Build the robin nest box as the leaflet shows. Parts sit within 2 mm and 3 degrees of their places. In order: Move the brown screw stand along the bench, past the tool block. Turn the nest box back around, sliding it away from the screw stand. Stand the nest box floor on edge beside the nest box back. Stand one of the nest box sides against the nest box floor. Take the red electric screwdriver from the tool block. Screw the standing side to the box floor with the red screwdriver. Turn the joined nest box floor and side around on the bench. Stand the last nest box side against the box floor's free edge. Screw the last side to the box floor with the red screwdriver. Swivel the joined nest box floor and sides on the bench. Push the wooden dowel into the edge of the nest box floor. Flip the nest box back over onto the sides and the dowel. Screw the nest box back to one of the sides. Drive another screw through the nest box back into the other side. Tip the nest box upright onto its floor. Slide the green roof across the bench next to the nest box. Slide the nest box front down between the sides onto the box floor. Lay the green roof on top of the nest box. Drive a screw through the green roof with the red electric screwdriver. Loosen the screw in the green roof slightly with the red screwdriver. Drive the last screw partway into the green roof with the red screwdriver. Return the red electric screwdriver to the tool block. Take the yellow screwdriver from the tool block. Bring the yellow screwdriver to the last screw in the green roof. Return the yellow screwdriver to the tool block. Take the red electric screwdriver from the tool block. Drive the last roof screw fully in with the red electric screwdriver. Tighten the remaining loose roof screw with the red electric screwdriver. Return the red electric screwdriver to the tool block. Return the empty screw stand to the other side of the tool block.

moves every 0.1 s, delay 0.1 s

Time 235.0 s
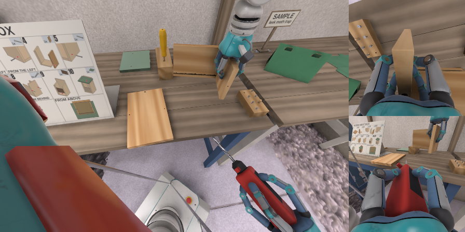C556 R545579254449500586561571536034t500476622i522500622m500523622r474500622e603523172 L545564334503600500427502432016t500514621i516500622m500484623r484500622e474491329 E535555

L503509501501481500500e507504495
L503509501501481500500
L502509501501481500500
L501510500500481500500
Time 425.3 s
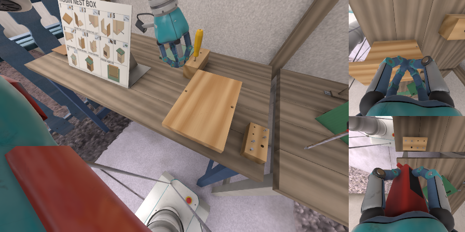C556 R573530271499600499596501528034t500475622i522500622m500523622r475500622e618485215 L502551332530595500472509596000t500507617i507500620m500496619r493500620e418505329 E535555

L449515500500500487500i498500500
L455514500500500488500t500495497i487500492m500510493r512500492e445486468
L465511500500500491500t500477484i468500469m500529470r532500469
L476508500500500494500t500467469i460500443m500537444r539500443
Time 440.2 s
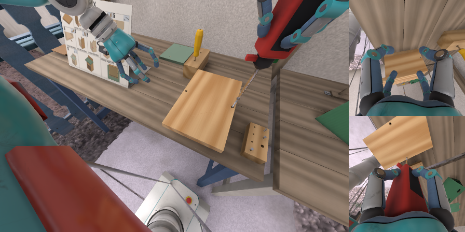C556 R540519298498600501599502484034t500475622i522500622m500523622r475500622e593473248 L477559333551586501475514596070t500542623i542500623m500458623r458500623e382497312 E535555

R500503499
R500503500
R499503499
R499503499
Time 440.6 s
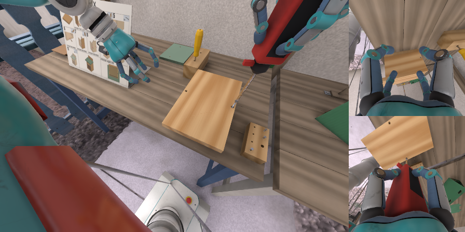C556 R540522298498600501599502484034t500475622i522500622m500523622r475500622e593474248 L477559333551586501475514596070t500542623i542500623m500458623r458500623e382497312 E535555

R499503499
R500503499
R500498499
hold
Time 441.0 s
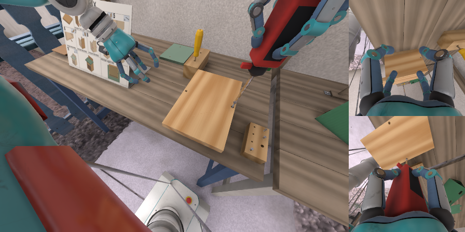C556 R540522298498600501599502484034t500475622i522500622m500523622r475500622e593475248 L477559333551586501475514596070t500542623i542500623m500458623r458500623e382497313 E535555

hold
hold
hold
hold
hold
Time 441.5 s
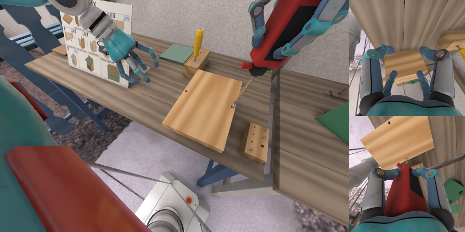C556 R540522298498600501599502484034t500475622i522500622m500523622r475500622e593475247 L477559333551586501475514596070t500542623i542500623m500458623r458500623e382497313 E535555

R500499500
R500500500
hold
hold
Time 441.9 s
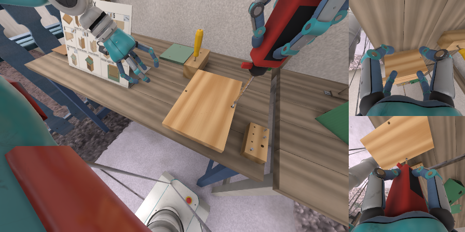C556 R540522298498600501599502484034t500475622i522500622m500523622r475500622e593475248 L477559333551586501475514596070t500542623i542500623m500458623r458500623e382497313 E535555

R499501499
R499503499
R500504499
R500505500499500500500
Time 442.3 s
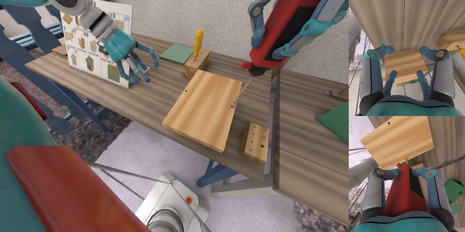C556 R540523298498600502599502485034t500475622i522500622m500523622r475500622e593475248 L477559333551586501475514596070t500542623i542500623m500458623r458500623e382497313 E535555

hold
R500505500
hold
hold
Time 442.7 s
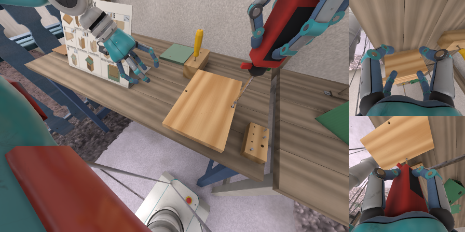C556 R540523299498600501599502485034t500476622i522500622m500523622r474500622e593475248 L477559333551586501475514596070t500542623i542500623m500458623r458500623e382497313 E535555

R500505499
hold
hold
hold
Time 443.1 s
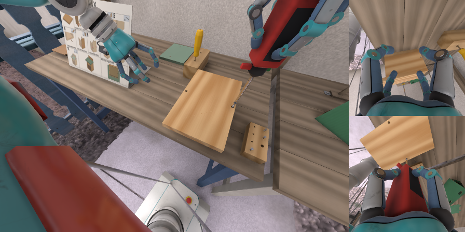C556 R540523299498600501599502485034t500476622i522500622m500523622r475500622e593475248 L477559333551586501475514596070t500542623i542500623m500458623r458500623e382497313 E535555

R500505500
hold
R500505499
hold
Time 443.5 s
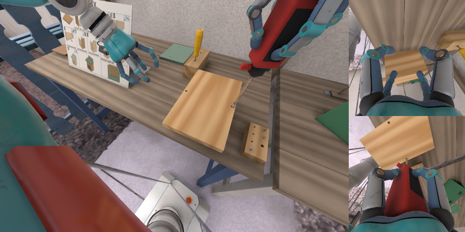C556 R540523299498600501599502485034t500476622i522500622m500523622r475500622e593475248 L477559333551586501475514596070t500542623i542500623m500458623r458500623e382497313 E535555

R500506499
R500508499
R500510499
R500510500t500539469i453500451m500452451r550500450
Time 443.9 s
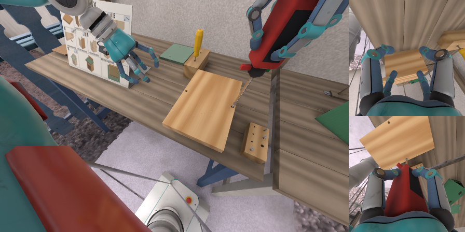C555 R540523299499600501599502485034t500476622i522500622m500523622r474500622e593475248 L477559333551586501475514596070t500542623i542500623m500458623r458500623e382497313 E535555

R500511500
hold
hold
hold
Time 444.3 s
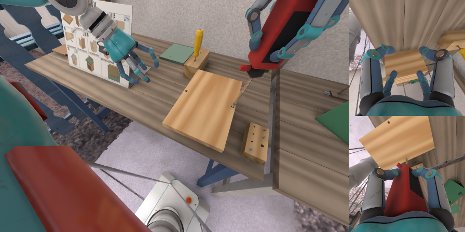C555 R540524299499600501599501485034t500476622i522500622m500523622r474500622e593475248 L477559333551586501475514596070t500542623i542500623m500458623r458500623e382497313 E535555

R500510499
R500511499
hold
hold
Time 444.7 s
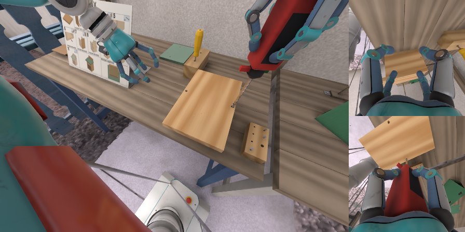C555 R540524299499600501599501485034t500476622i522500622m500523622r474500622e593476248 L477559333551586501475514596070t500542623i542500623m500458623r458500623e382497313 E535555

R500511500
hold
hold
R500511500
